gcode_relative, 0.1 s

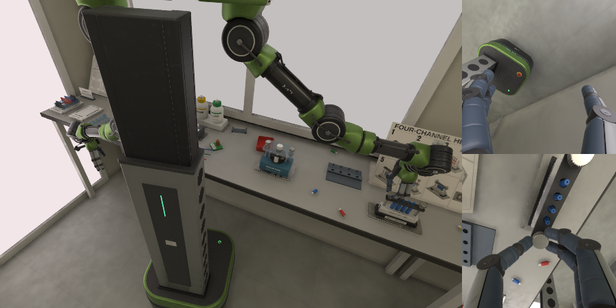R 72 -836 973, -2 1 -100, -98 -21 2, 16, tips 0 -16 145, 12 16 146, -12 16 146. L 195 548 765, -4 -24 -97, 87 47 -15, 126, tips 0 75 145, 12 -74 147, -12 -74 147. Base. Camera -686 -319 1663, 77 13 -63, 19 -98 4

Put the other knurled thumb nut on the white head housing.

T1 G91 G1 X-1.3 Y-0.5 Z0.0 A-0.2 B0.4 C-11.5 S0.6
